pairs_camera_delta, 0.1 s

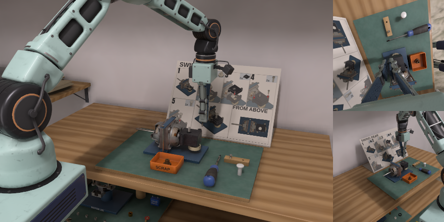R 125 15 1095, 1 94 33, -37 31 -88, 7. Base. Camera 533, 0 -94 -34

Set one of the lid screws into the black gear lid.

position x=-8 y=+3 z=+8 rotation rx=+0.4 ry=-0.3 rz=+0.8 grip=-7 | base forward=+0 left=+0 turn_left=+0.0
